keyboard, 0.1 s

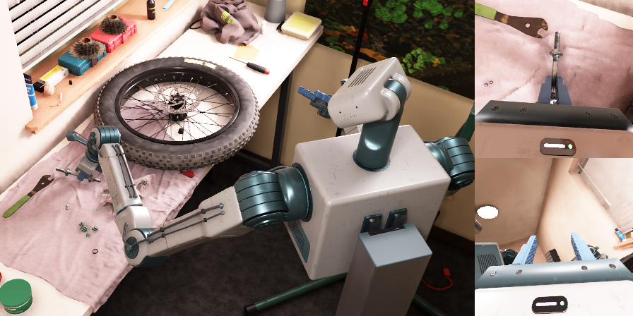R 285 1169 1516, -73 -62 -29, -59 37 71, 60. L -403 1411 1367, -44 89 14, 30 0 95, 8. Camera 1435, 4 69 72, 100 -5 0

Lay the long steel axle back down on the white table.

L> x8
